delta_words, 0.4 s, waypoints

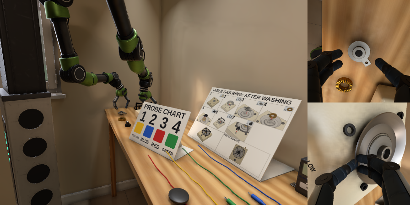R -1 279 1162, 49 86 13, 83 -51 22, 0, tips 0 -10 145, 12 5 144, -12 5 143. L -249 294 1283, -3 100 -1, 87 3 49, 62, tips 0 40 145, 12 -39 147, -12 -39 147. Base. Camera 359, 0 19 98, 100 -1 0

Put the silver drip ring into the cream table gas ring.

R right 0 tipaway 0 open 1t500504499i500496498m500496498 L left 1 down 16 away 2 open 1i500500500m500500500 B500500500
